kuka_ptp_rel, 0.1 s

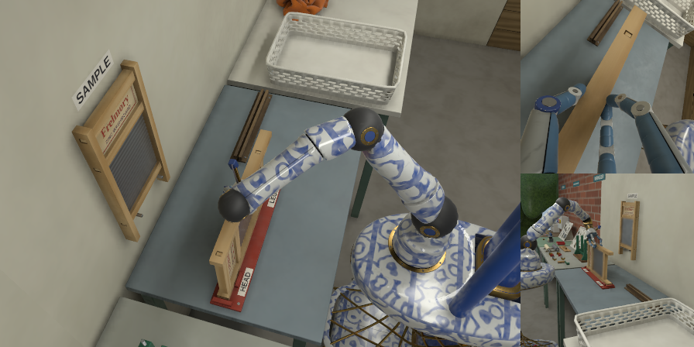R joints 8 38 46 89 -61 93 -131, 540 32 250, 7 -66 -75, -100 -4 -6, 24, tips 0 -44 151, 8 2 147, -7 3 147. Torso joints 574. Base. Camera 302 707 1291, 18 -57 -80, -96 -28 -1

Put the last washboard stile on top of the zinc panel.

PTP_REL {A1 -0.04, A2 0.12, A3 -0.04, A4 -0.05, A5 -0.06, A6 -0.03, A7 0.03}
GRIP(13.1)
SET_thumb({thumb_x 0.0, thumb_y 5.7, thumb_z -1.4})
SET_index({index_x 14.8, index_y 20.1, index_z 6.6})
SET_middle({middle_x -14.0, middle_y 18.4, middle_z 5.0})
